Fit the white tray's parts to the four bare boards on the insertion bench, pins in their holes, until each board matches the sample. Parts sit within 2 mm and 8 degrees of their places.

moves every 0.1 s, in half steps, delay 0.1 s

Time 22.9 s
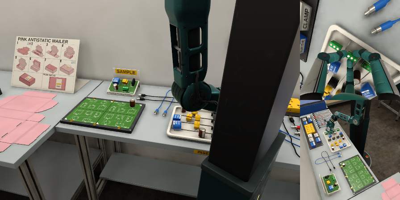C529 R601626430506597523476524406018t500483651i515509652m485509652e530565382

R497448500
R490430501500498500500
R467434504498494501500
R441450505500492503500
R407474508500486503500
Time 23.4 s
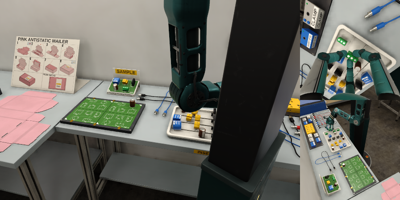C529 R598613430506597523478524405018t500483651i515509652m485509652e528565381

R382490509497480503500
R366500512497472503500
R363500511497468503500
R363500511497462503500
R361500513497456503500
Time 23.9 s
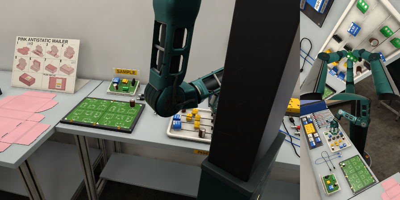C529 R568610433500598521496521402018t500483651i515509652m485509652e509564373

R360502514497448503500
R360502514497444503500
R360500514497440503500
R360500514497438503500m511495494
R357500514497436503500
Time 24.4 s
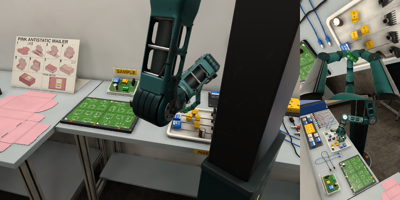C529 R532610435492598515539517410018t500483651i515509652m485509652e506561357

R356500512497438503500
R356500512500442503500
R356500512501446502500i489495495m511495495
R356500512501454502500i489495495m511495495
R356500509503460503500i489495495m511495495
